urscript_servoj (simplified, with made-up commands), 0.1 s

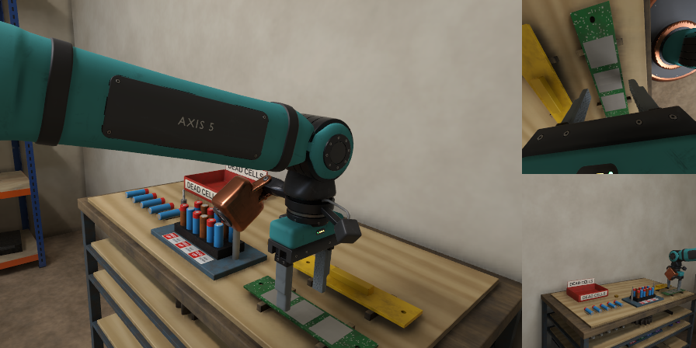R joints 45 -19 121 -1 78 -96, 340 -285 59, -1 0 -100, -78 63 0, 69. Base. Camera -169 -297 377, 95 16 -26, 18 -98 5
servoj([0.7893, -0.3253, 2.1141, -0.0095, 1.3544, -1.6816])
rq_move(94)
set_base([0.000, 0.000, 0.0000])

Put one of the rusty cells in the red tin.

servoj([0.6206, -0.3368, 2.0173, -0.0988, 1.4658, -1.5134])
